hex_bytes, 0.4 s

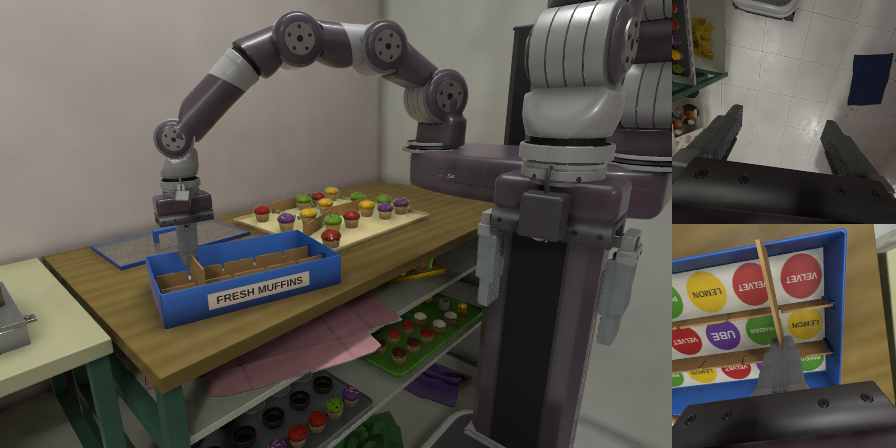R -282 276 728, 0 100 0, -85 0 -53, 2. L 191 185 346, 0 100 0, 72 0 -69, 94. Base. Camera 358, 0 28 96, 100 2 0

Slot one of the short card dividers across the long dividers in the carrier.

7FE80083D7FF7FE827FF5800800800800800800000800800800
